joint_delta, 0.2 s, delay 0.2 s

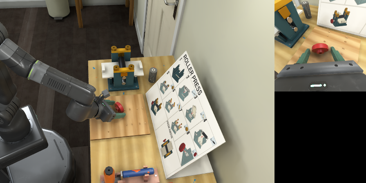R joints 43 21 94 58 43 -86, 494 -271 34, 77 8 -64, 11 -99 0, 72. Torso joints 227. Base. Camera 198 -833 937, 37 52 -77, 85 -52 5

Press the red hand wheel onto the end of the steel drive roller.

R445498467306515698501 B500500500
